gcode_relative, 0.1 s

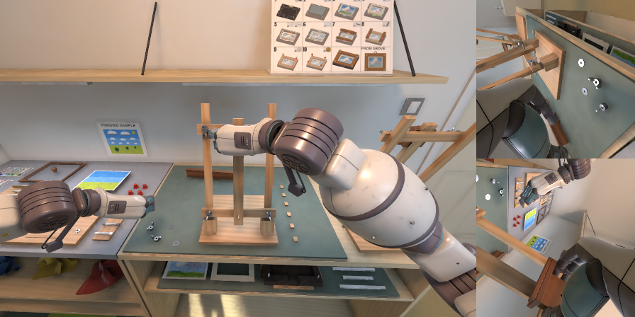R 702 2 1233, 96 -1 -26, 1 100 -1, 52, tips 22 21 153, 34 93 155, 9 93 154. L 695 329 1000, 83 19 -52, -9 97 22, 25, tips 21 -26 153, 22 -90 154, 9 -55 93. Base. Head 0 30. Camera 217 0 1443, 87 0 -50, 0 -100 0

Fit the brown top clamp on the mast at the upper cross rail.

T1 G91 G1 X1.1 Y0.5 Z-0.1 A0.0 B0.0 C0.0 S36.6
T2 G91 G1 X0.0 Y0.0 Z0.0 A0.0 B0.0 C0.0 S25.3
